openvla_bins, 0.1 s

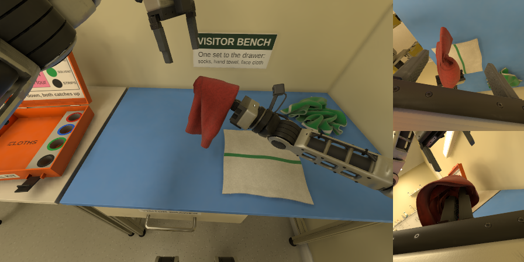R 50 -105 423, -82 -55 13, 39 -38 84, 4. L -37 -210 408, 21 76 62, 59 -60 54, 100. Base. Head 0 48. Camera 1294, 0 -67 -74

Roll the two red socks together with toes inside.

128 128 128 95 107 137 0 128 128 128 128 128 128 231 128 128 128 128 128
